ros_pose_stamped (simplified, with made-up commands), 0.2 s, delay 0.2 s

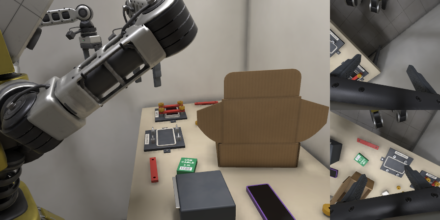R 388 -109 256, 0 0 -100, 0 100 0, 90. L 399 285 272, 0 0 -100, 0 100 0, 110. Base. Camera -22 -695 423, 58 73 -35, 76 -65 -9
right_pose: {position: {x: 0.3878, y: -0.1090, z: 0.2564}, orientation: {x: 0.000, y: -1.000, z: 0.000, w: 0.000}}
right_gripper: {position: 0.0899}
left_pose: {position: {x: 0.3992, y: 0.2853, z: 0.2717}, orientation: {x: -0.001, y: 1.000, z: 0.000, w: 0.000}}
left_gripper: {position: 0.1100}
base: {forward: 0.0000, left: 0.0000, turn_left: 0.000}

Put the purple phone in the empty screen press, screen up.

right_pose: {position: {x: 0.3661, y: -0.1892, z: 0.2246}, orientation: {x: 0.000, y: -1.000, z: 0.000, w: 0.000}}
right_gripper: {position: 0.0850}
left_pose: {position: {x: 0.3990, y: 0.2846, z: 0.2720}, orientation: {x: -0.001, y: 1.000, z: 0.000, w: 0.000}}
